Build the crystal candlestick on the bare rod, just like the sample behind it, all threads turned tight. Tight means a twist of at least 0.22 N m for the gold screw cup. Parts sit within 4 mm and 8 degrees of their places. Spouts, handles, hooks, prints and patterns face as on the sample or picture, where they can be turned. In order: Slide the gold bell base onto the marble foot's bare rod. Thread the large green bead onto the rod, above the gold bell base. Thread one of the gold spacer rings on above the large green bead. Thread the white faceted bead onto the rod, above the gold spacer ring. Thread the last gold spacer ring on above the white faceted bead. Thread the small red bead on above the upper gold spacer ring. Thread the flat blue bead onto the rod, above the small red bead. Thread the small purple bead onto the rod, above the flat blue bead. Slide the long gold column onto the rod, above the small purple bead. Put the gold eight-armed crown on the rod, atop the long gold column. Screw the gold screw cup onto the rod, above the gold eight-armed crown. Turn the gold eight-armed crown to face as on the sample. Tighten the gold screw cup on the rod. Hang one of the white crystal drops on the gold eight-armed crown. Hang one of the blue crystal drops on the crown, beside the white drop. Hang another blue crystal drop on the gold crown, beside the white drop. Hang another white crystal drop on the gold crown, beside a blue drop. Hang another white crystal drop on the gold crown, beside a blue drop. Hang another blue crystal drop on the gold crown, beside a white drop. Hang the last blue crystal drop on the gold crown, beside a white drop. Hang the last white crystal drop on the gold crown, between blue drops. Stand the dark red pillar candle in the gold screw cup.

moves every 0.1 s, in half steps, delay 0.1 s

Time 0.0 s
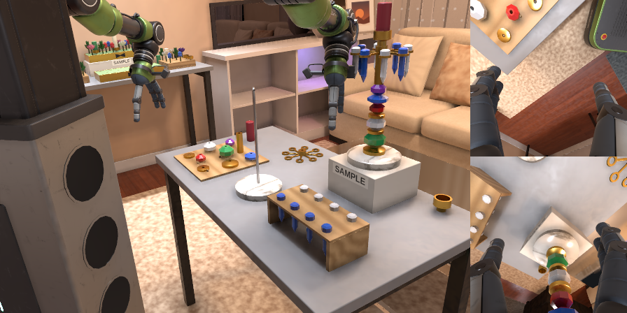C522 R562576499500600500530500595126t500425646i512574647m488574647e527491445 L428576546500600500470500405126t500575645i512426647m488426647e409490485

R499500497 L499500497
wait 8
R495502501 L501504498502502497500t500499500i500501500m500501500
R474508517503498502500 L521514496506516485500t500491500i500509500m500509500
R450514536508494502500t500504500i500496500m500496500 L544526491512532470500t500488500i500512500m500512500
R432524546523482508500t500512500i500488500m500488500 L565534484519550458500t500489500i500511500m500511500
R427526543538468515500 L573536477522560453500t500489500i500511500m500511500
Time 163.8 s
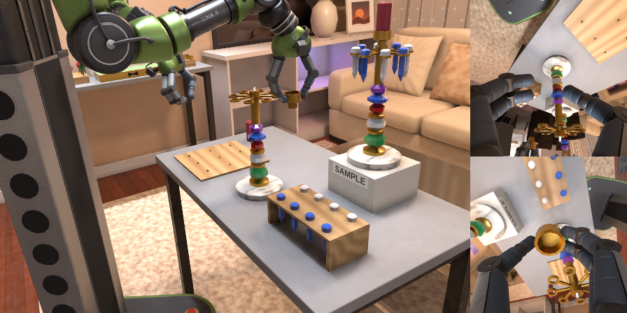C522 R530552476501600499403501474033t500475645i512526646m488525646e442514426 L463564517531594485543500590036t500527629i512474631m488474631e400491583

R427448624502462501500
R426458617503462502500
R428470606502466501500
R439492583502472501500
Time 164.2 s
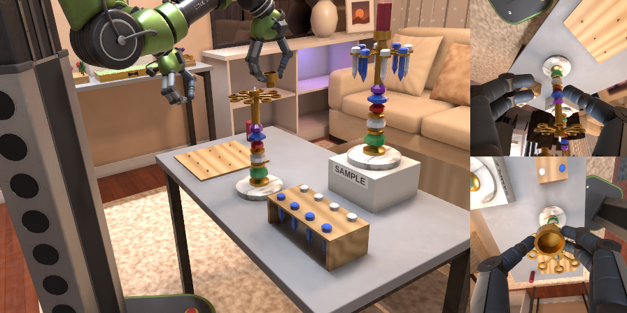C522 R519544496501600499411500455033t500475645i512526646m488525646e443513431 L463564517531594485543500590036t500527629i512474631m488474631e400491583

R453512558502480501500
R472516532
R487512515502494501500t500510498i500489497m500490497
hold
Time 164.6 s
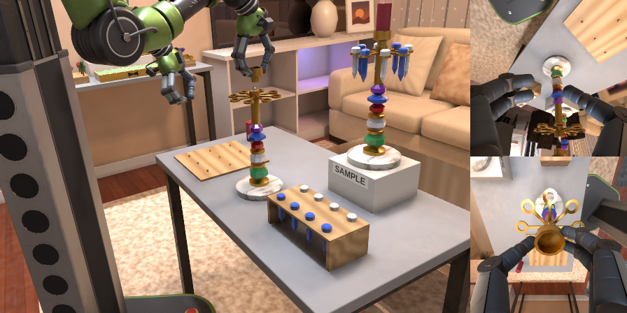C522 R511544507501600500417500444033t500475645i512526646m488525646e442512434 L463564517531594485543500590036t500527629i512474631m488474631e400491583

hold
hold
hold
R498502496
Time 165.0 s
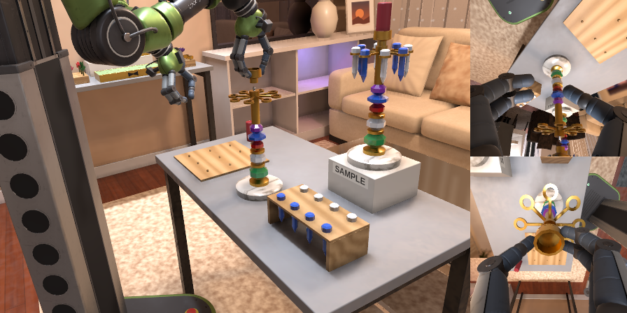C522 R511544508500600500418500443034t500474645i512525646m488524646e442512434 L463564517531594485543500590036t500527629i512474631m488474631e400491583

R498506496501500503500t500512497
R498508496
R499510497501498503500
R498510499501498503500
R498512499
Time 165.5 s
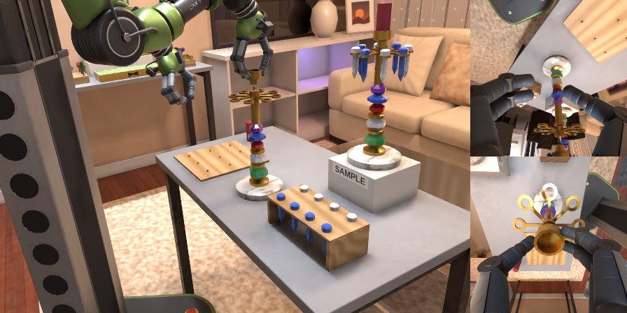C522 R511545508499600500418499443033t500474645i512525646m488524646e442512434 L463564517531594485543500590036t500527629i512474631m488474631e400491583

R498512499
R498514499
R499514497
R499514497
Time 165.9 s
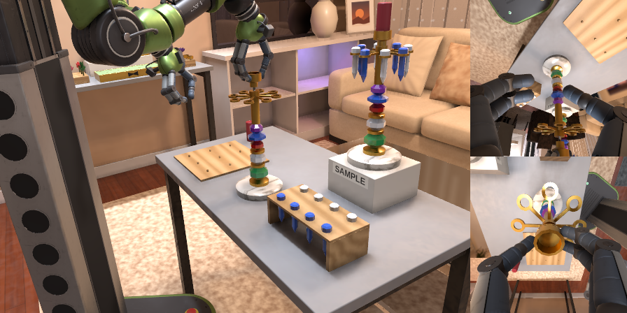C522 R511547508498600500418499442033t500474645i512525646m488524646e442512434 L463564517531594485543500590036t500527629i512474631m488474631e400491583

R498514496
R497514498
hold
R498500499
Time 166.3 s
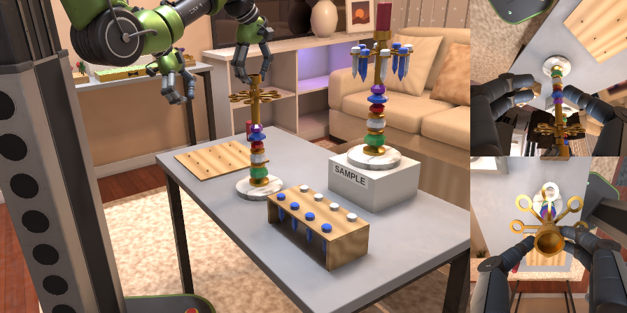C522 R511548508498600501418499443033t500474645i512525646m488524646e442512434 L463564517531594485543500590036t500527629i512474631m488474631e400491583

hold
hold
hold
hold
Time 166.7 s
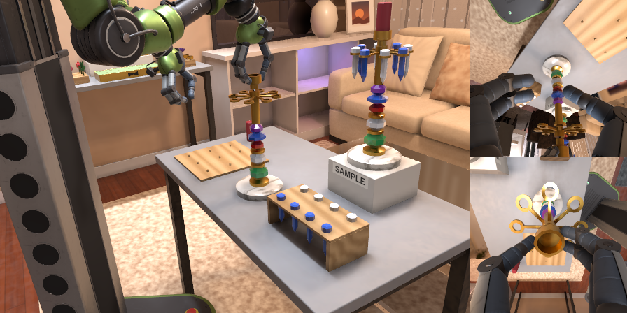C522 R511548508498600500418499442033t500474645i512525646m488524646e442512434 L463564517531594485543500590036t500527629i512474631m488474631e400491583

hold
R498494499
R498486499
R498478499
R498474499
R498476499
hold
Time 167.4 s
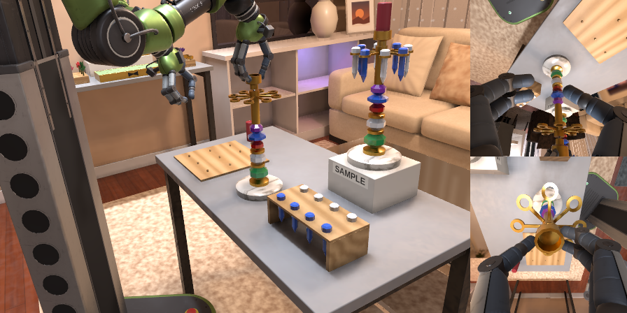C522 R511546508498600500418499442033t500474646i512525646m488524646e442512434 L464564517531594485543500590036t500527629i512474631m488474631e400491583

hold
hold
hold
hold
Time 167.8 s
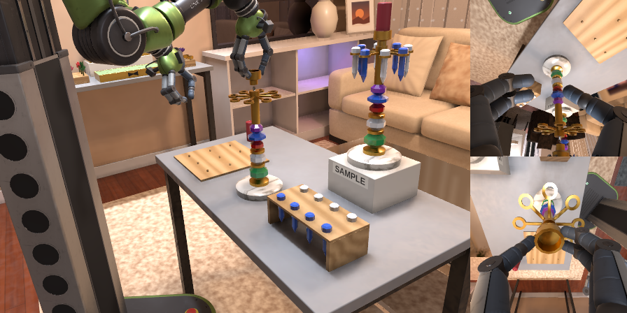C522 R511544508498600500418499442033t500474646i512525646m488524646e443512435 L463564517531594485543500590036t500527629i512474631m488474631e400491583

hold
R498502496
hold
hold
R498500496
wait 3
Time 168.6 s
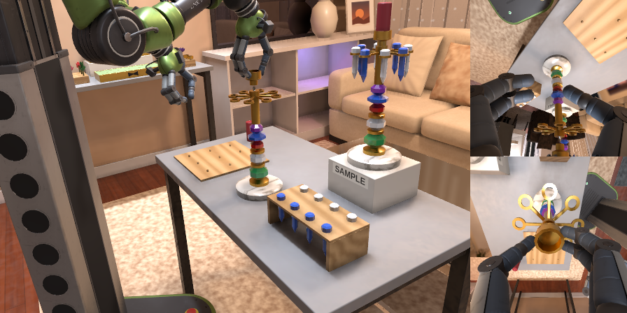C522 R510544508498600500418499443033t500474646i512525646m488524646e443512434 L463564517531594485543500590036t500527629i512474631m488474631e400491583

R498502499498500499500
R498504499496500495500
R498508499494500494500
R497510498
R497512498
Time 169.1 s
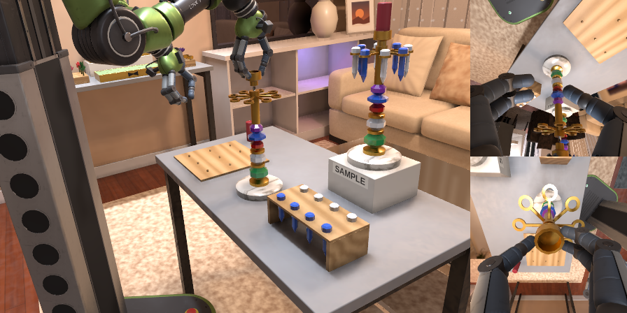C522 R510545508500600498418499443033t500474646i512525646m488524646e443512435 L463564517531594485543500590036t500527629i512474631m488474631e400491583

R497514498
R499514497
R499514497
R499514497
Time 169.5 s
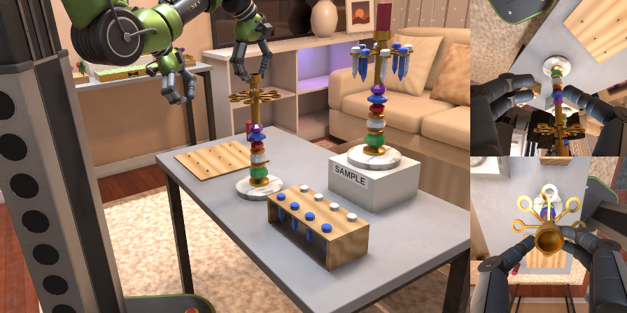C522 R510547508500600498418499443033t500474646i512525646m488524646e442512434 L463564517531594485543500590036t500527629i512474631m488474631e400491583

R499514497
R498500496
Rt500512496m500492498
hold
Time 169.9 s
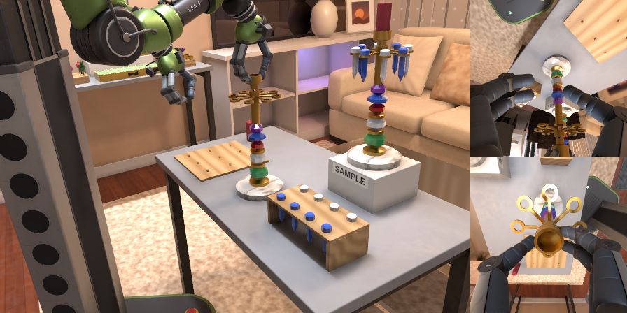C522 R510547508501600498418499443033t500474646i512524646m488524646e442512434 L463564517531594485543500590036t500527629i512474631m488474631e400491583

hold
hold
hold
R497494498
R497486498
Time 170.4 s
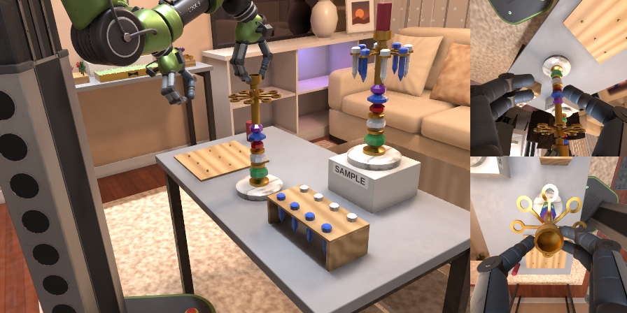C522 R510547508500600497418499443033t500474645i512524646m488524646e442512434 L463564517531594485543500590036t500527629i512474631m488474631e400491583

R498480499
R498474499
R497476501
hold
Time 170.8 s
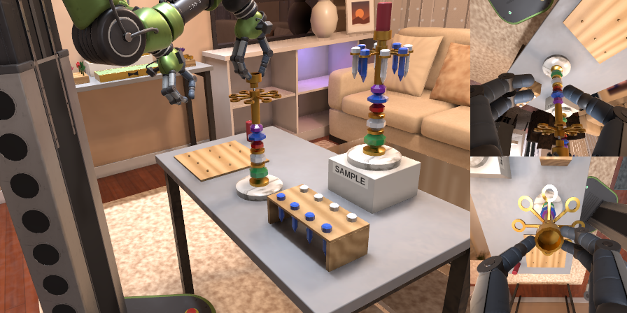C522 R511545508501600498418499443033t500474645i512525646m488524646e442512435 L464564517531594485543500590036t500527629i512474631m488474631e400491583

R497498498
hold
hold
R498504499
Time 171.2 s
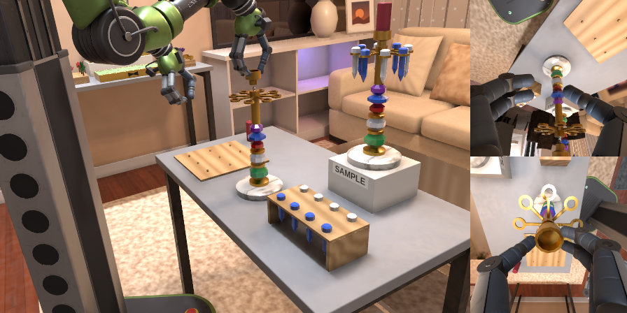C522 R510544508501600497418499443033t500474645i512525646m488524646e443512435 L463564517531594485543500590036t500527629i512474631m488474631e400491583

R497506501497500501500
R497510501496500500500
R497512501
R498512499
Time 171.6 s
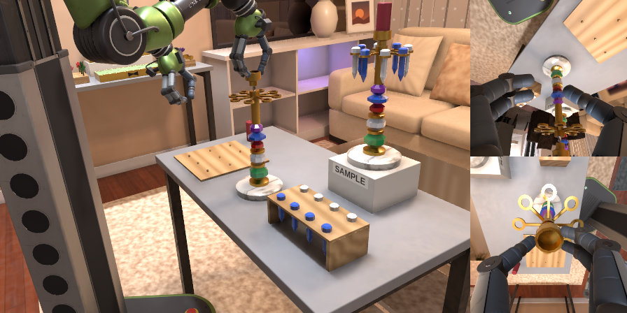C522 R510544508500600496418498443033t500474645i512525646m488524646e443512436 L463564517531594485543500590036t500527629i512474631m488474631e400491583

R498514499
R499514497
R499514497
R498514499
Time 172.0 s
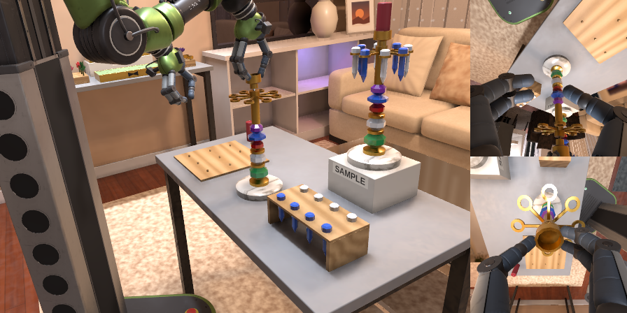C522 R510546508501600495418498443033t500474645i512525646m488524646e443512436 L463564517531594485543500590036t500527629i512474631m488474631e400491583

R498500499
hold
hold
hold
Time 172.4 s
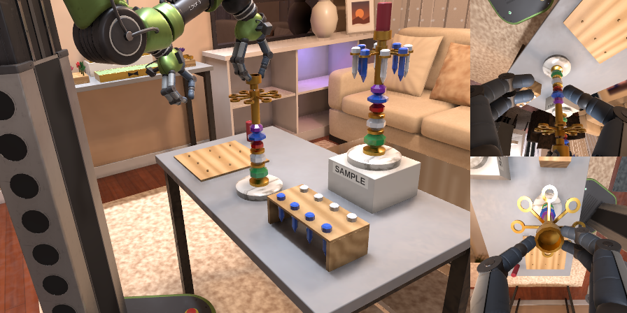C522 R511547508500600495418498443033t500475645i512525646m488524646e443512436 L463564517531594485543500590036t500527629i512474631m488474631e400491583

R496500500
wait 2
R496496500
R496490500
R498484499
R498478499
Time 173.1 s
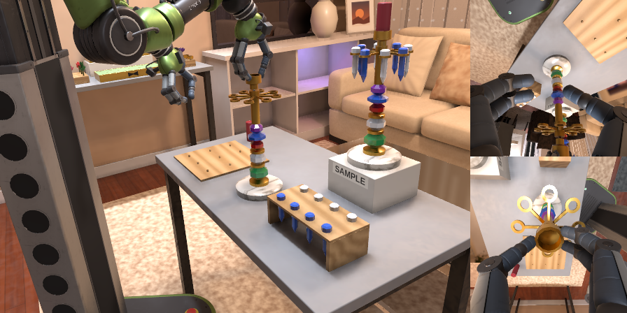C522 R510546508500600495418498443033t500474645i512525646m488524646e443512436 L463564517531594485543500590036t500527629i512474631m488474631e400491583

R499478497
hold
R498496496
hold
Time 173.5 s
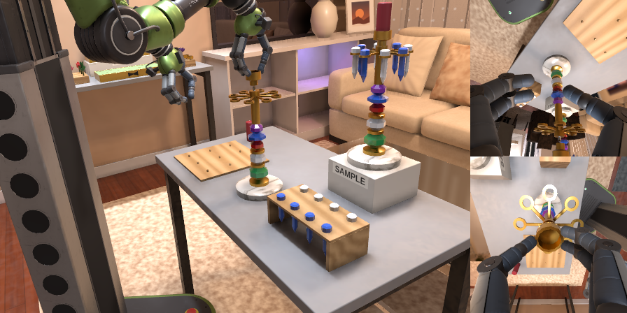C522 R510543508501600496418498443033t500475645i512525646m488525646e443512436 L463564517531594485543500590036t500527629i512474631m488474631e400491583

hold
hold
R498502499
R498506499497500498500
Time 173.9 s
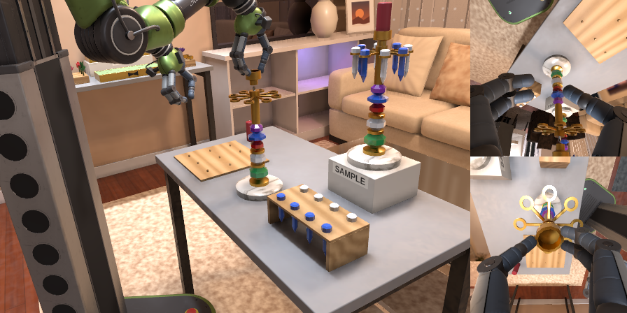C522 R510543508500600495418498443033t500474645i512525646m488525646e443512436 L463564517531594485543500590036t500527629i512474631m488474631e400491583

R500510500495500497500
R500512500495500497500
R500512500
R498512499
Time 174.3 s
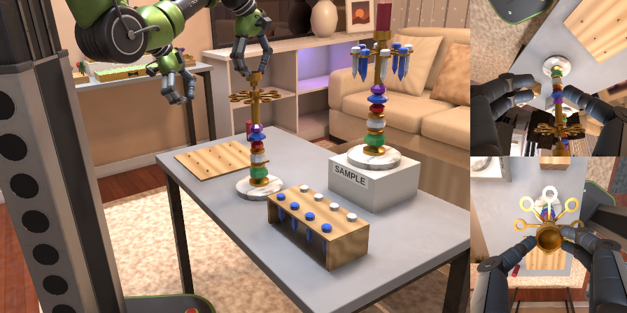C522 R511544509501600493418497443033t500474645i512525646m488525646e443512437 L463564517531594485543500590036t500527629i512474631m488474631e400491583

R499512497
R498514496
R499500497
hold
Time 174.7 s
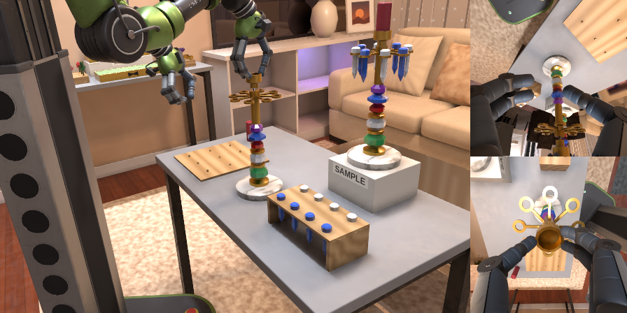C522 R511546508502600493418497443033t500475645i512525646m488524646e443512437 L463564517531594485543500590036t500527629i512474631m488474631e400491583

hold
hold
hold
hold
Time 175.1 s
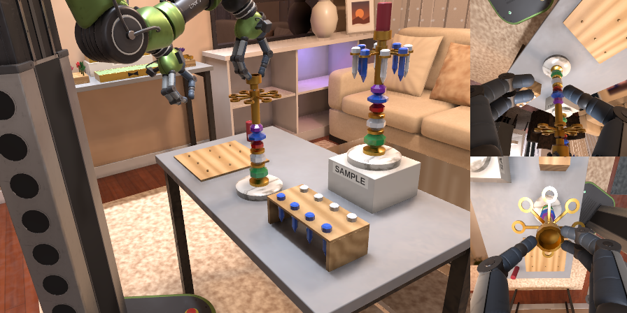C522 R511546508502600493418497443033t500475645i512525646m488525646e443512437 L463564517531594485543500590036t500527629i512474631m488474631e400491583

hold
R497490498
R495484497
R495484497
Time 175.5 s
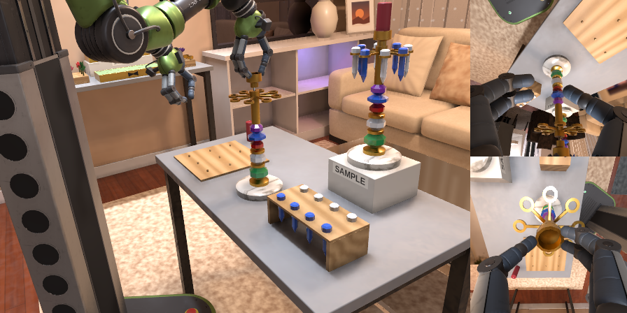C522 R511545509502600493418497443033t500475645i512525646m488525646e443512437 L463564517531594485543500590036t500527629i512474631m488474631e400491583

hold
hold
hold
hold
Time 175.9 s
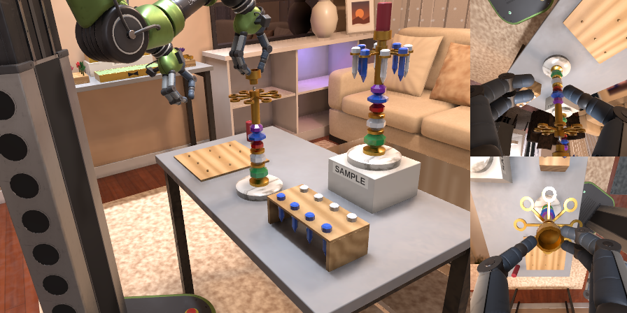C522 R510543508502600493418497443033t500475645i512525646m488525646e443512437 L463564517531594485543500590036t500527629i512474631m488474631e400491583

hold
R499502497
R498504496499500502500
R498506496
R498508496498500503500
R498510496
R498512496
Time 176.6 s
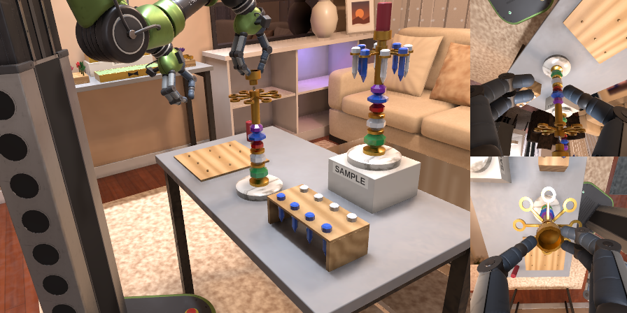C522 R510543508501600492418496443033t500475645i512525646m488525646e444512437 L463564517531594485543500590036t500527629i512474631m488474631e400491583

R499514497
R499514497
R498512499
R497514498
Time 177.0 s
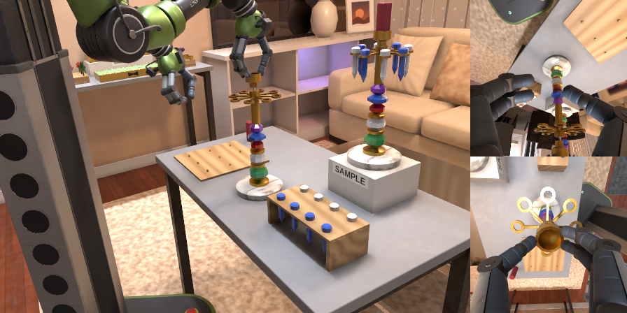C522 R510545508500600492418495443033t500475645i512525646m488525646e444511437 L463564517531594485543500590036t500527629i512474631m488474631e400491583

R497500498
hold
hold
hold
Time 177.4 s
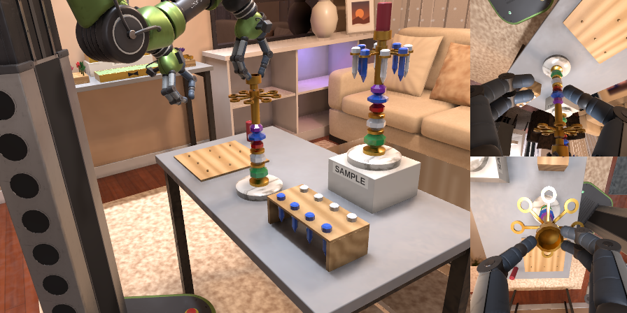C522 R510546508500600492418495443033t500474645i512525646m488524646e444512437 L464564517531594485543500590036t500527629i512474631m488474631e400491583

hold
hold
hold
R498490499
